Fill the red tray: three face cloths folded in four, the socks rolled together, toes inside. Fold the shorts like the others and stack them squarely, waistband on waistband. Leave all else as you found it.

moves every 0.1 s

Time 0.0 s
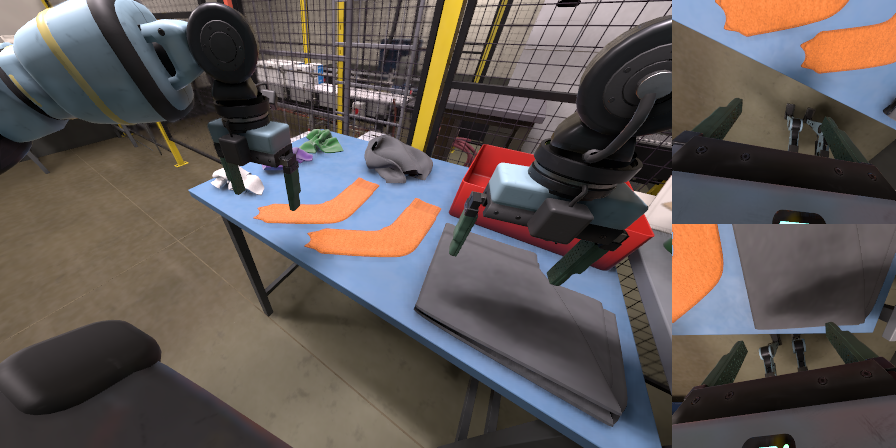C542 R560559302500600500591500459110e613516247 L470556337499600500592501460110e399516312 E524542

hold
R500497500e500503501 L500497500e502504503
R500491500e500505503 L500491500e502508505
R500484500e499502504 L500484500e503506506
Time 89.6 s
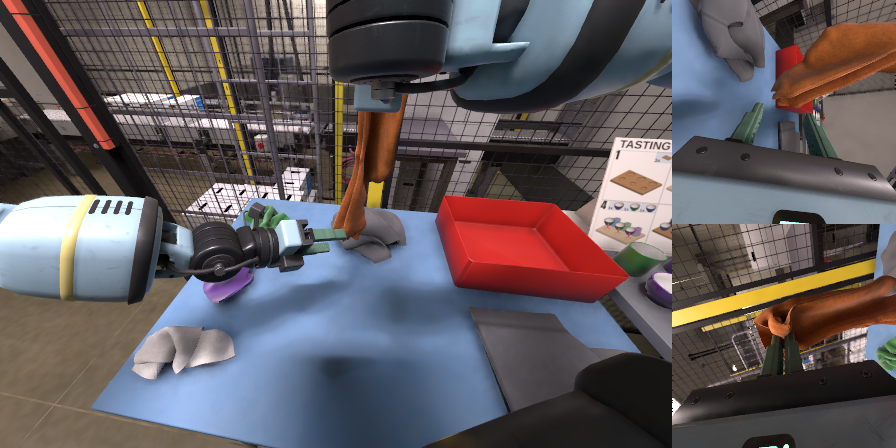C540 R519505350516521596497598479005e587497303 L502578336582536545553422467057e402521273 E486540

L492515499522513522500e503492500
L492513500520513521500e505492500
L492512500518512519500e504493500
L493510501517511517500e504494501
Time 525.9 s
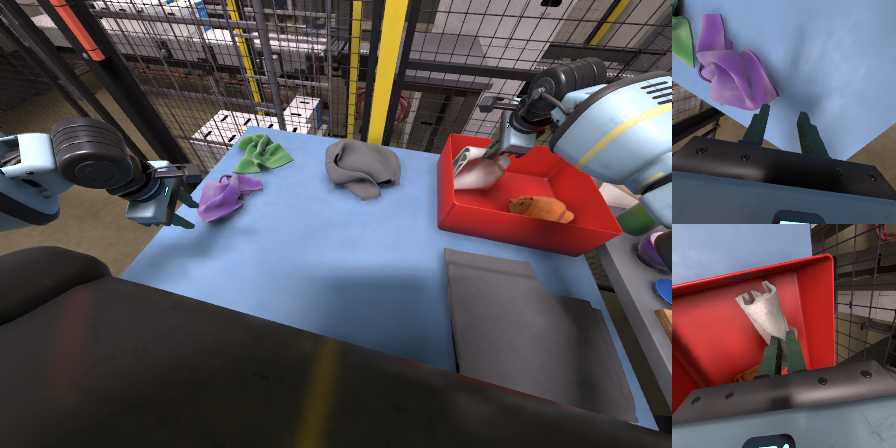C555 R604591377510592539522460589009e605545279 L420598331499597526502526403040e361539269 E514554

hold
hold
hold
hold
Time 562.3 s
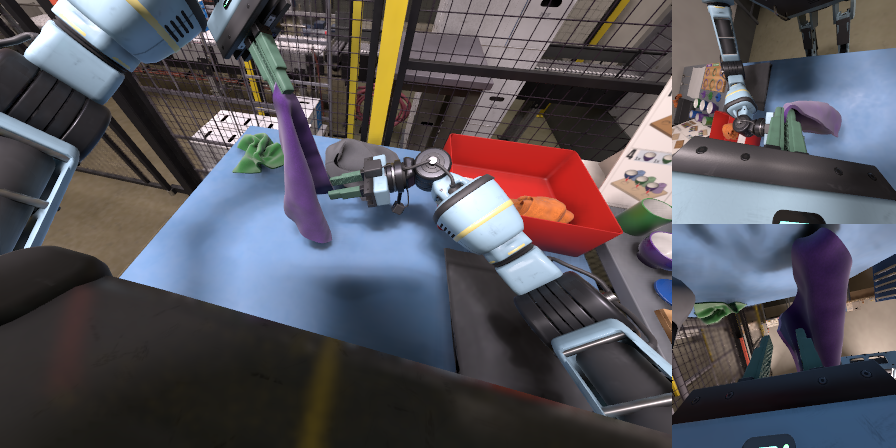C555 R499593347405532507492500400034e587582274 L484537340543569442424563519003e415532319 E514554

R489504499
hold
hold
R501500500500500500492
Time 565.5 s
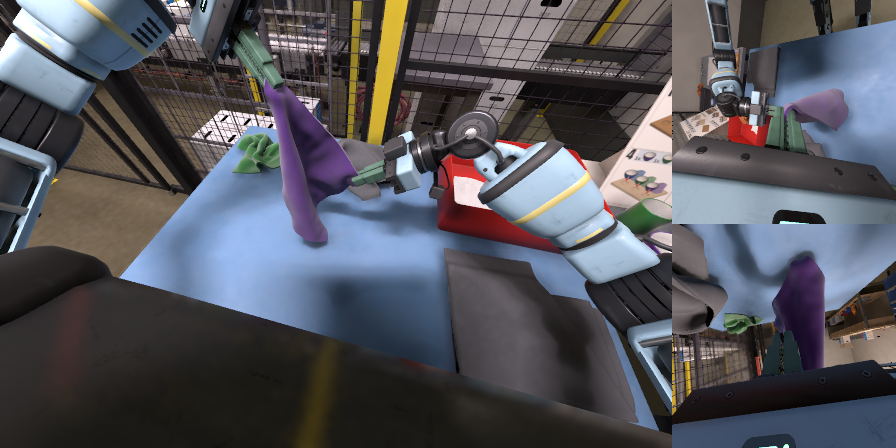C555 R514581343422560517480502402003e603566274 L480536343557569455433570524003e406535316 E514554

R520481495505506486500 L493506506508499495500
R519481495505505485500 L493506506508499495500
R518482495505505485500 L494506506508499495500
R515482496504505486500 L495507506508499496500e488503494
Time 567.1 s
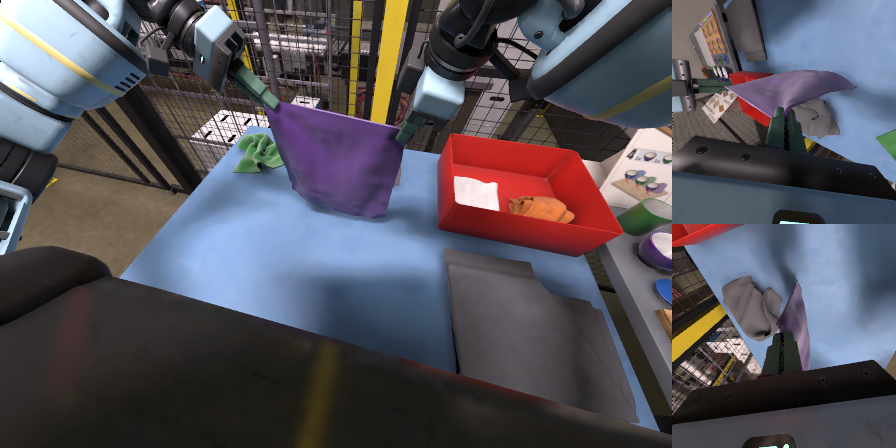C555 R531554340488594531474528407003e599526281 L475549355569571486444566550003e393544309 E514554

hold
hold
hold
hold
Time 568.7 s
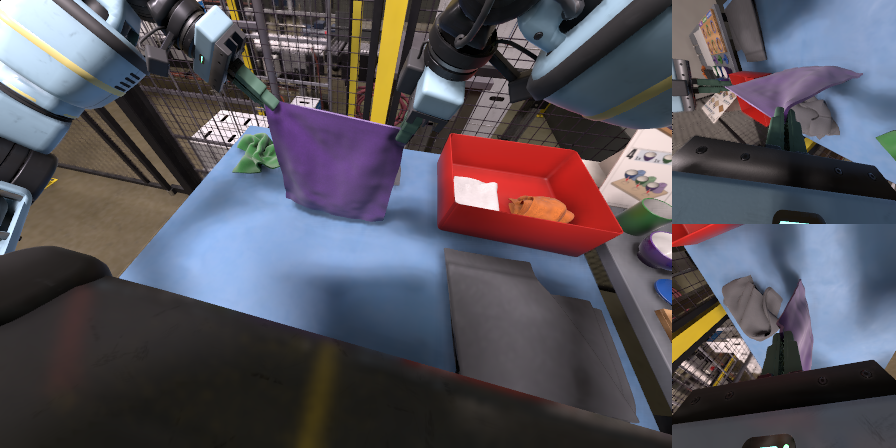C555 R531554340487594532474528407003e599526281 L475549355569571486444566550003e393544309 E514554

hold
hold
hold
hold
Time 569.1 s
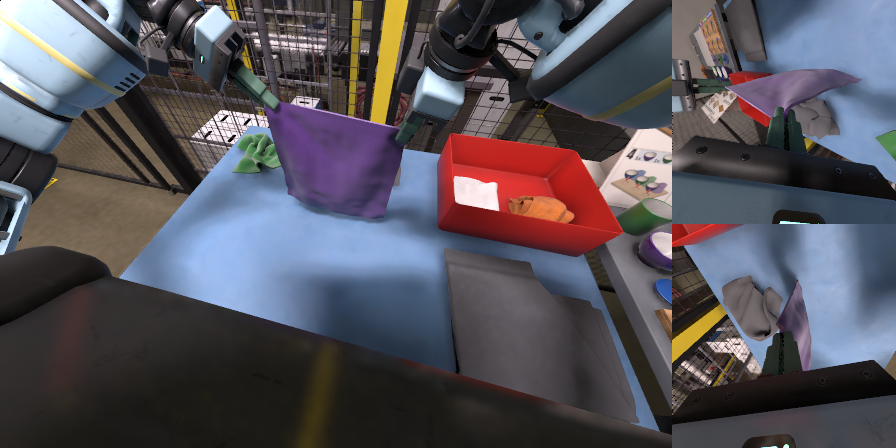C555 R531554340487594532474528407003e599526281 L475549355569571486444566550003e393544309 E514554

R501501501 L500505501
R501502503 L500509502
R501503504 L500511502
R501503503 L499510501
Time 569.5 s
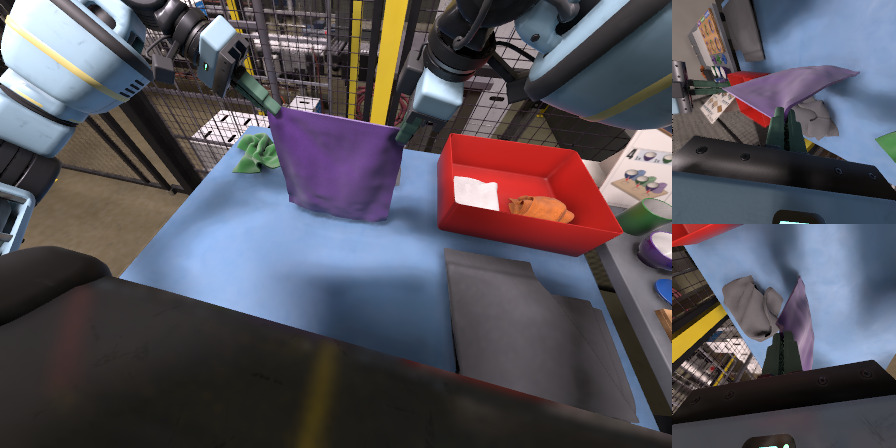C555 R532554341487594532474528407003e599526282 L475553356569571486443566550003e393545309 E514554

R500505499 L499509498
R499506495 L499507496
R499507494 L498507495
R499507494 L498508494
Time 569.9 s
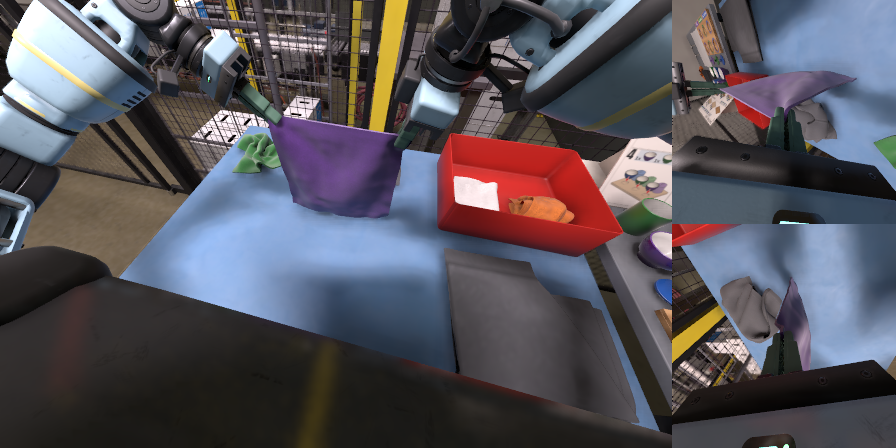C555 R531557340487594532474528407003e599528281 L474556354569571486443565550003e391547307 E514554

R498507491499501499500 L497507491498498500500
R497507487498501498500e501497499 L496506487497495500500e487500490
R497506485497500497500 L496507485496494501500e485498488
R497506485496500497500 L496507485496494501500
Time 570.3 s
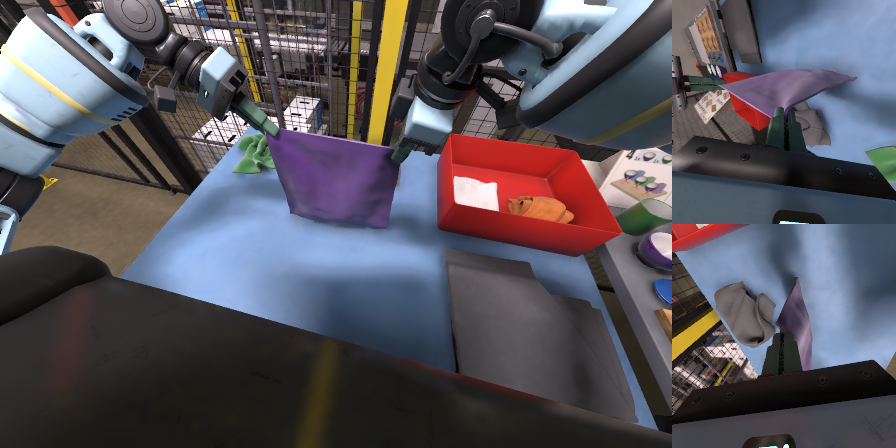C555 R530560335490595529474526407003e600528281 L473560349570571487440567544003e386548303 E514554

R497507485496500498500 L496507486496494501500
R496508485497500498500 L495507486496494501500
R496511482497500498500 L494510482
R495515479496500498500 L494514479
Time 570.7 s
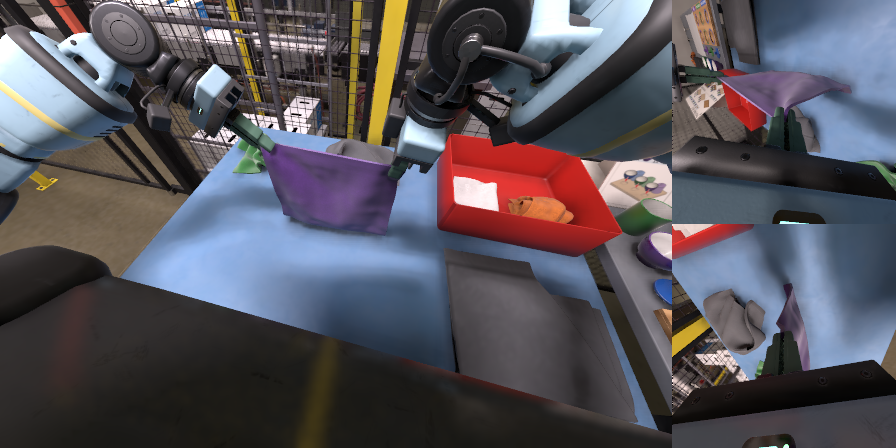C555 R528564328493597524475522406003e600529282 L471564342570571489437568537003e380549298 E514554

R495517478496500499500 L494517479
R495517478496500499500 L494517479
R495516478496500499500 L494517478
R495516479496500499500 L494517478
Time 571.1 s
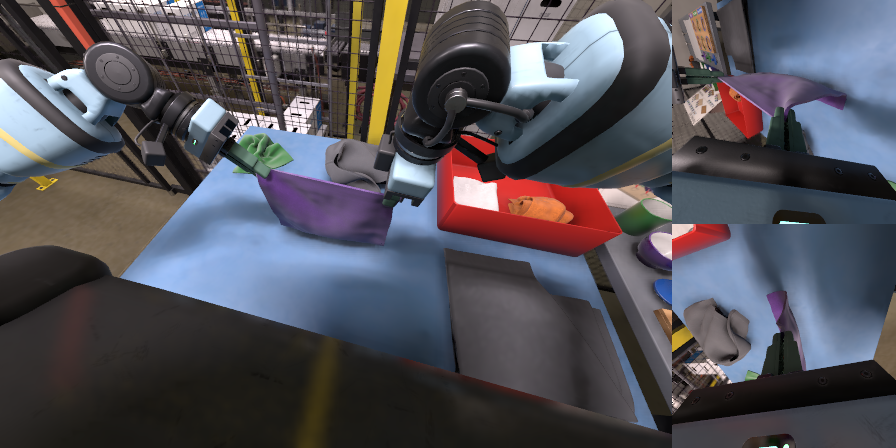C555 R526572318495598519475517405003e600532282 L469571332570571489437568537003e374549290 E514554

R496516481497500499500 L494516481498498501500
R497516484497500499500 L495516484497496502500
R497516486497500499500 L496516486496496502500
R496515486 L496516486496496502500
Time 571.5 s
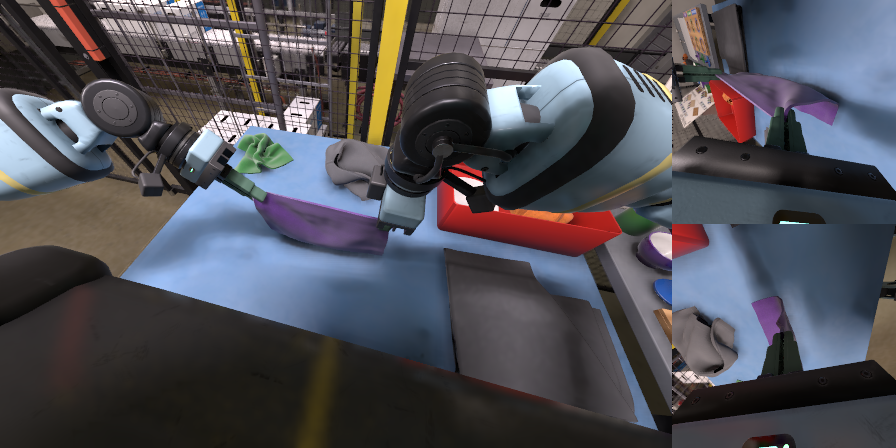C555 R524579311496599515475513404003e600536282 L467578325569572489434568531003e369549284 E514554

R496515485498500500500 L495515486496495503500
R497515485497500499500 L495515486496495503500
R497515486497500499500 L496516486496496503500
R497515486 L496516486497496502500
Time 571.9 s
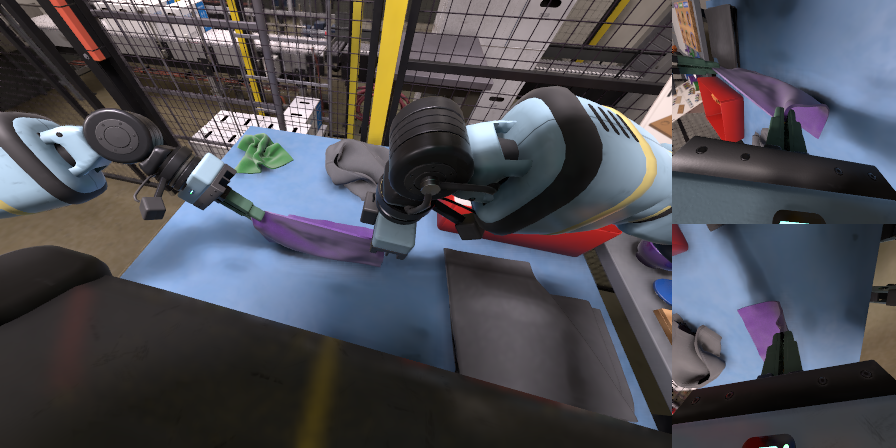C555 R522586304497599512475510404003e599539282 L466585319567574489430567523003e366548280 E514554

R497514488498500499500 L496514488497496502500
R498513489497500499500 L496513490497496501500
R498512491497499499500 L497513491497497501500
R498512491497500500500 L497512492497497501500
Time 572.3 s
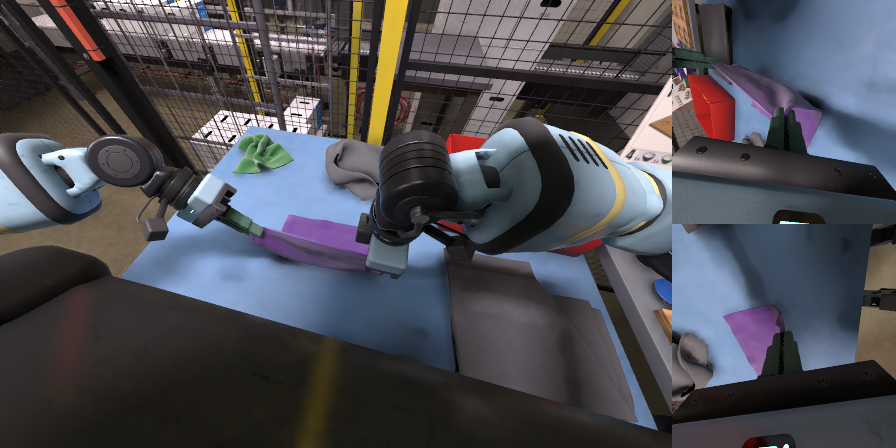C555 R521592300498600508476507403003e598543283 L464591313566574489428567517003e364547276 E514554

R499512491498500500500 L497512492497497501500
R499511492498500499500 L497512491498497501500
R499507495 L498507495499498500500
R500502498
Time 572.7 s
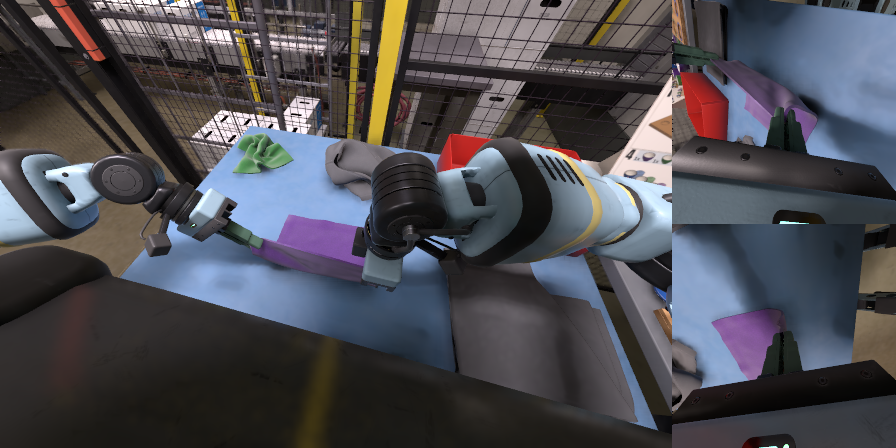C555 R520596296499600506475505403003e597546283 L464595310566574490427567512003e363546274 E514554

hold
hold
hold
hold
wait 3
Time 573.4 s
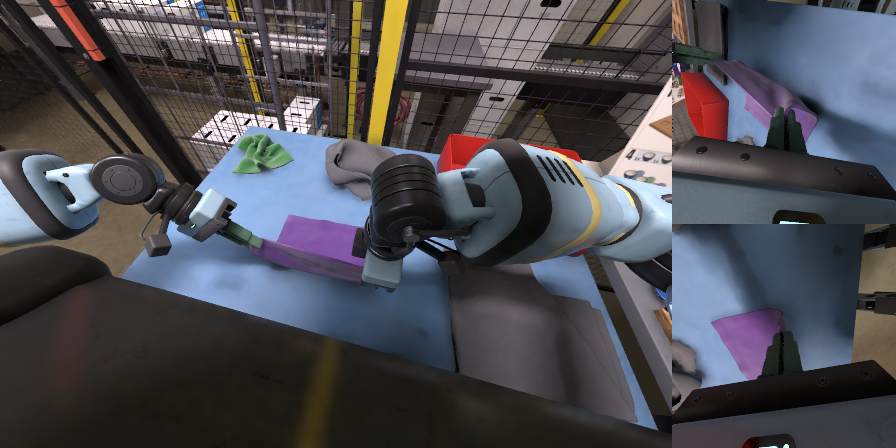C555 R520596296499600505476505403003e597546283 L464595310566574489427567512003e363546274 E514554

R503499508498500500500 L502498509500501500500
R506498516497500499500 L505496518500502500500
R507498520497500499500 L506496522500503501500e511509519
R507499520497500499500 L506497522500503501500e511506519
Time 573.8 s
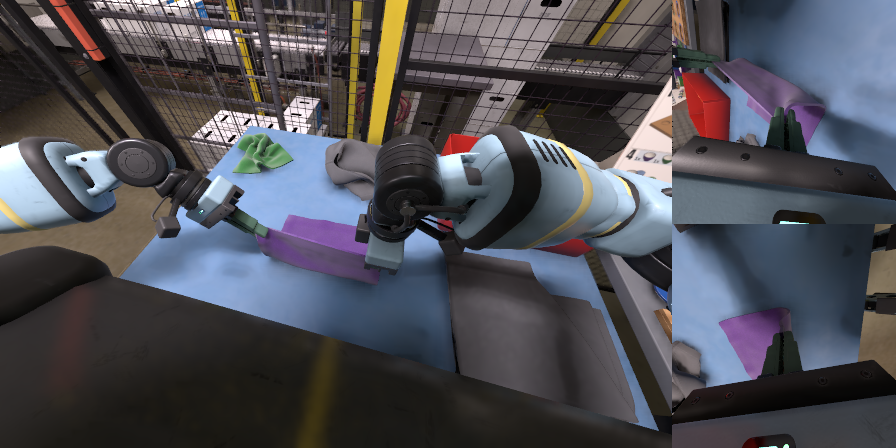C555 R522595302500600501476501403003e597545283 L466594317566574487427567515003e366549279 E514554

R506502518496500500500 L505501520500503500500e512509517
R505505518496501501500 L505505518500503500500e512511515
R505507517496501501500 L505508518500502500500e512510514
R505508517497500501500 L505507519500502500500
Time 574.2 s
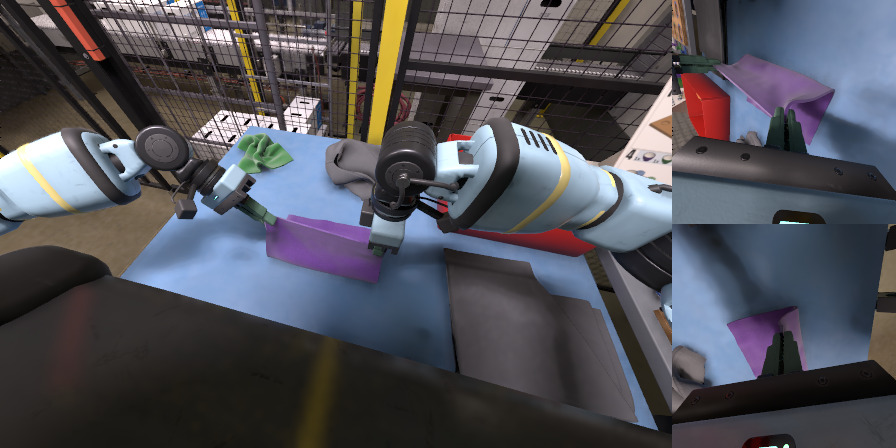C555 R525598310499600495475495403003e597546283 L468596326565574484428567518003e371553286 E514554

R505508517497501501500 L505507519500503500500
R505509516496501501500 L505508518500503500500
R505511515496501501500 L505511516500502501500
R505513514497501500500 L504513515500502501500
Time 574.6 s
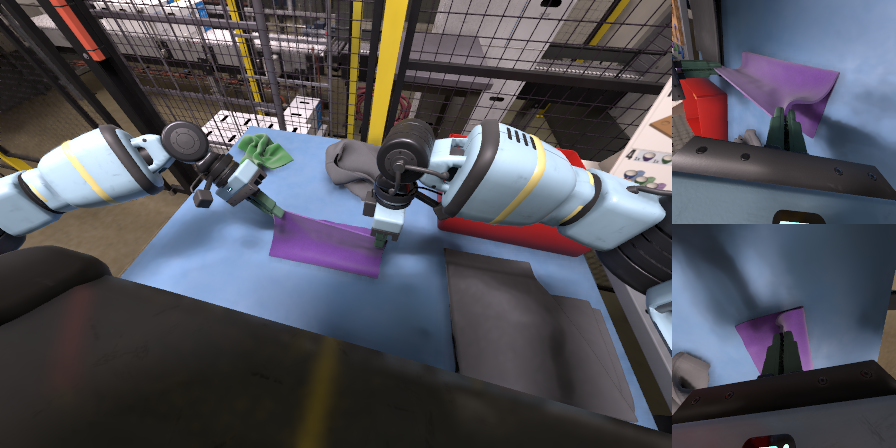C555 R527603317497599490473489404003e595549284 L471601333564574480429567521003e377558292 E514554

R505514513497501500500 L504514515
R504514513496500501500 L504515514499501500500
R504514513496500501500 L504514514499502500500
R504514513497501501500 L504514514499502501500
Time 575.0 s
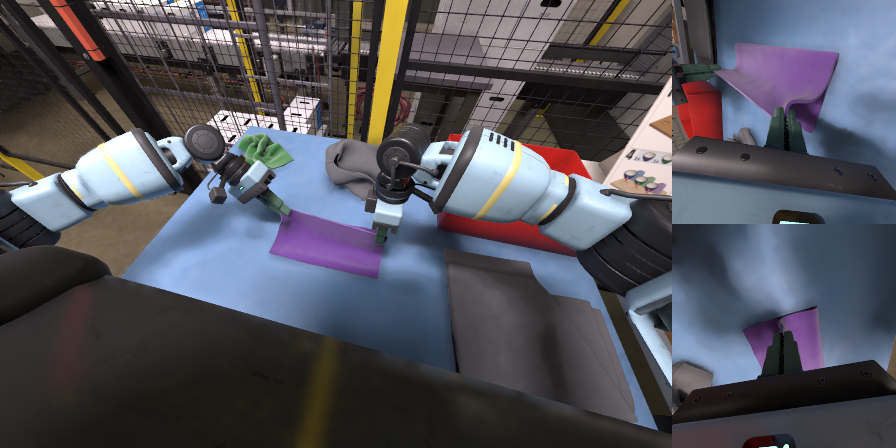C555 R529609323496599484473484405003e592552284 L472607340563574477429567522003e383562297 E514554

R503514511498501501500 L504514512500501501500
R503513508 L503514510501501500500
R503512507499500500500 L502514508500501500500
R503513508498500500500 L502513508500501500500e509503507
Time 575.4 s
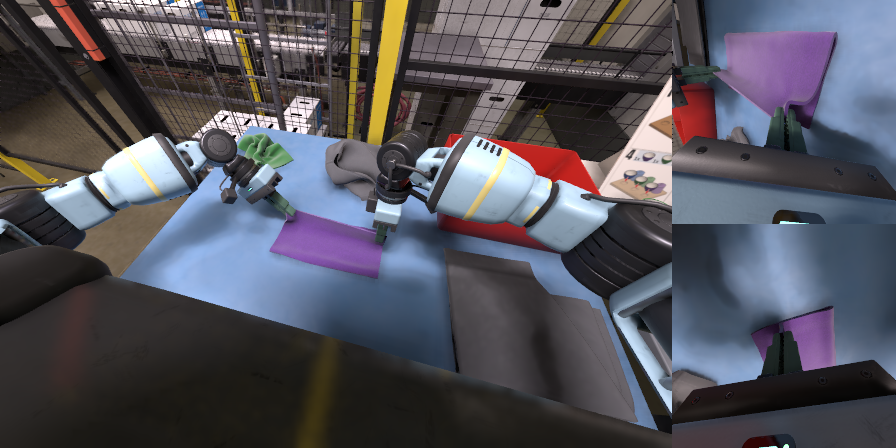C555 R530615327496598482473481406003e590555285 L474613344563574476430567523003e388566300 E514554

R503514508498500500500 L503514509501501500500
R502512507 L503513508501501500500
R501507504499500500500 L501508504500501501500
hold
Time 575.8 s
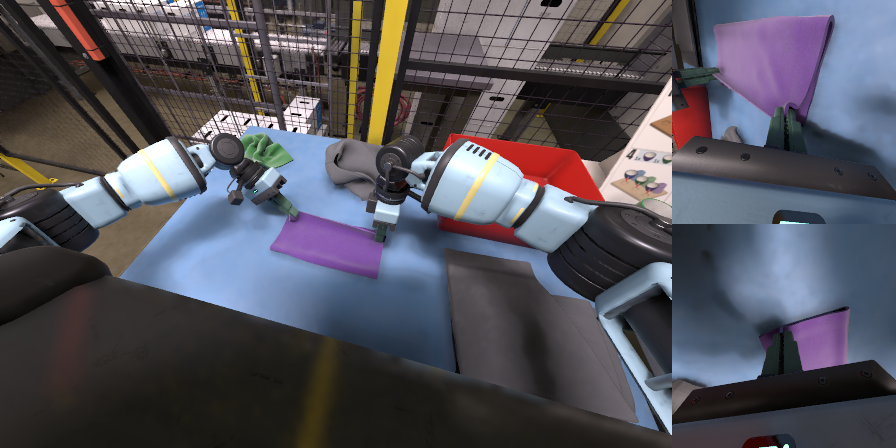C555 R531619329495598480473479406003e587557285 L475617346562574475430567525003e391567302 E514554

hold
L500500500
R500499500500500501500 L500499499
R499494497501499501500 L497494494
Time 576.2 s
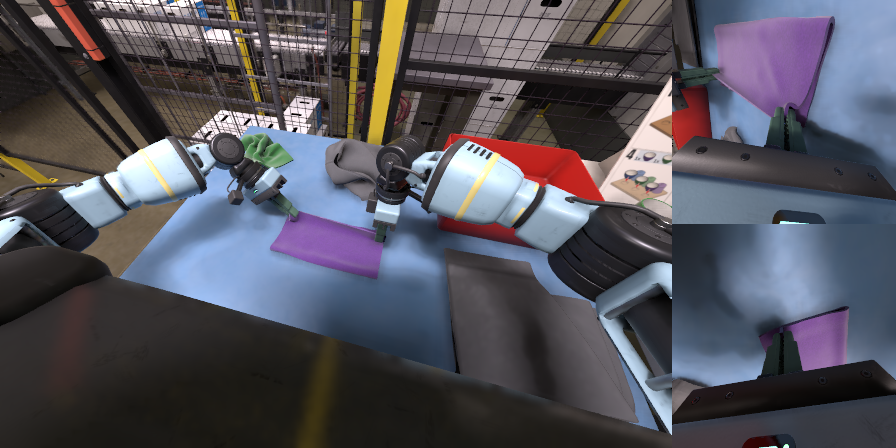C555 R530618329495598480473479406003e587557285 L474617346562574475430567525003e391567302 E514554

R497489494501498500500 L495488489500499500500
R496486493501498500500 L494486487500498500500
R496486494501498500500 L493486487
R496486494501498500500 L493485487500499500500
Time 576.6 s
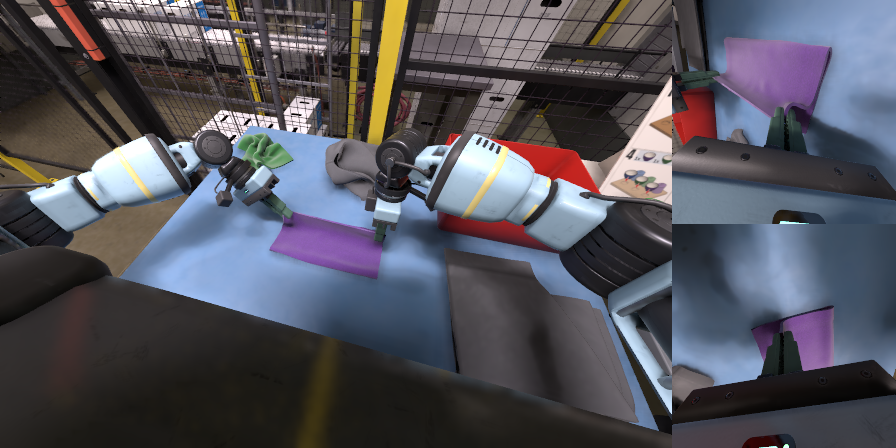C555 R529612326495598482476482405003e589554285 L472611340562575477429567523003e385564298 E514554

R496488494501498500500 L494487488
R498496499500498500500 L497497495
R501506505 L500506503
R502511508499499501500 L501511506
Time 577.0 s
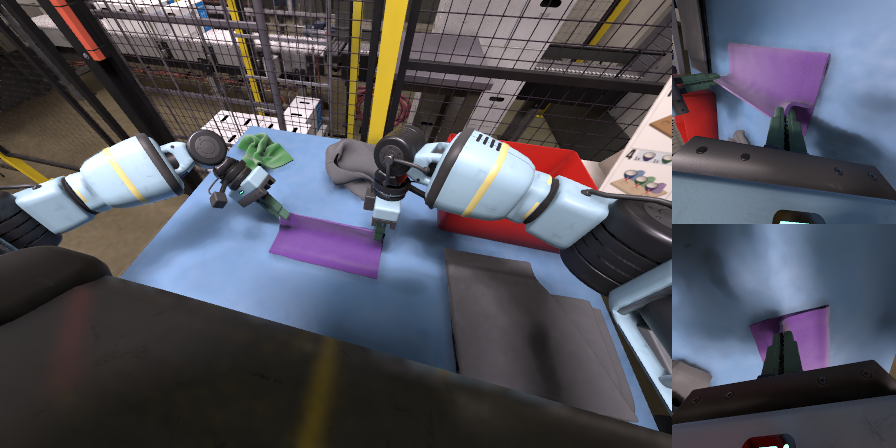C555 R528612326496598482478481404003e589554285 L471610339563575477429567523003e383563296 E514554

R501511508499499501500 L501511507500501500500
R501510507 L501511507
R502510507499499500500 L502511507500501500500
R502511507 L502511507500501500500
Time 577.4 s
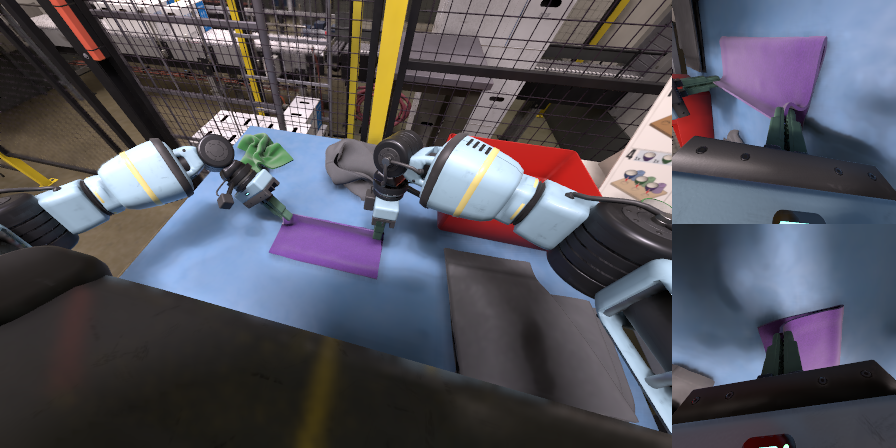C555 R529617330495598480479480404003e586556286 L472615342562574476430567524003e386566298 E514554

R501510506499500500500 L501510506500501500500
R501506504 L500506503
hold
L500500500
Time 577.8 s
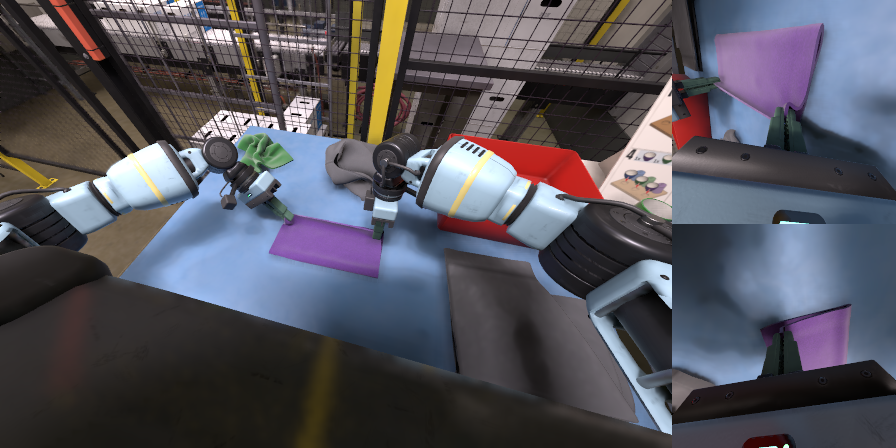C555 R529619331495598480479479404003e584557286 L472617343562574475430567524003e388567299 E514554

hold
L500500500500500501510
L499499501500499503506
L497497501501499505506e499492503
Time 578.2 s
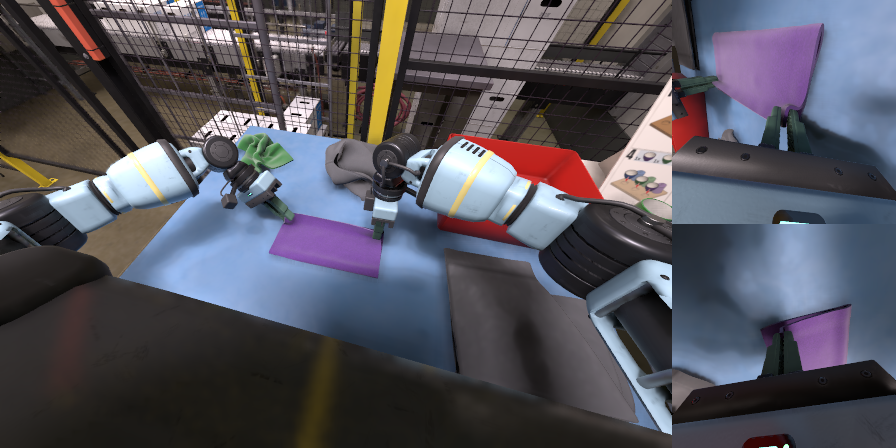C555 R529619331495598480479479404003e584557286 L471617343560576476428565524008e388567299 E514554

L497497501501499506500
L497497501501498506514
L497498501501498506500
R500500500500500500510 L496497501501498506503
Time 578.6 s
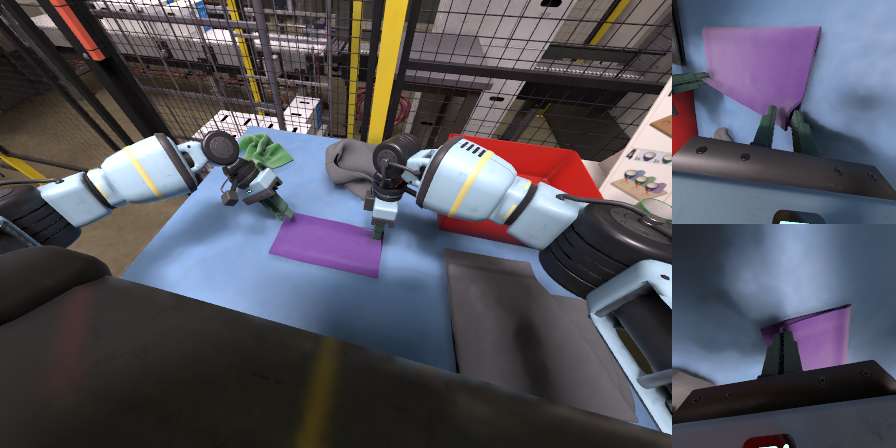C555 R529619331495598480479479404003e584557286 L470616344553582479421557523026e388564300 E514554

R500499501502500500506 L495494501502499506500
R500499503505499499510 L493493501503500507505
R501498504506500499500 L493492501503500507500
R502498504506500499516 L493491500502500507503
